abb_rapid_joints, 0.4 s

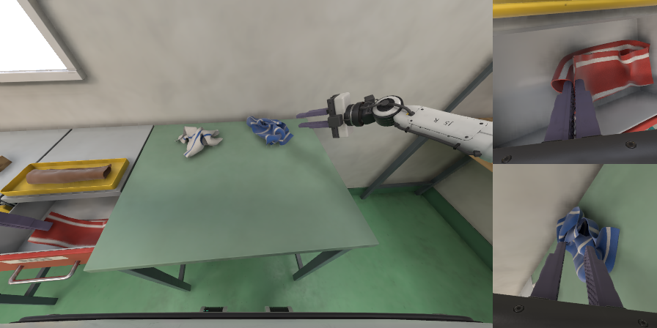R joints 84 51 -96 75 -49 27 40, 693 -212 958, 61 61 -50, -36 -36 -86, 27. L joints 52 75 -71 33 124 -87 -45, 349 637 797, 11 -45 -89, 5 -89 45, 3. Torso joints 347. Base. Head 0 48. Camera 149 0 1314, 67 0 -74, 0 -100 0
T_ROB_R: MoveAbsJ [83.9,51.3,-95.8,75.0,-49.0,27.1,40.2], vmax, fine, tool0;
T_ROB_R: g_MoveTo 26.6;
T_ROB_L: MoveAbsJ [51.8,74.9,-71.5,33.3,123.8,-87.4,-44.5], vmax, fine, tool0;
T_ROB_L: g_MoveTo 3.4;
Set_torso [347.3];
Set_base [0.0,0.0,0.0];
Set_head [0.0,48.1];

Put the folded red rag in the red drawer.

T_ROB_L: MoveAbsJ [49.7,76.9,-71.6,36.3,120.9,-78.9,-44.1], vmax, fine, tool0;
T_ROB_L: g_MoveTo 0.0;
Set_base [-0.1,0.0,0.0];
